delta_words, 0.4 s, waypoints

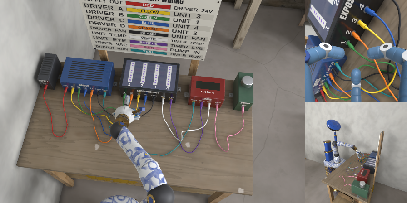R -111 1354 595, 8 67 73, -9 74 -67, 41, tips 0 -29 133, 25 14 133, -25 14 133. Base. Camera 1478, 0 91 42, 100 0 0

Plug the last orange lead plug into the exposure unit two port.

R right 11 up 43 near 94 open 37t500482513i516509514m484509514 B500500500
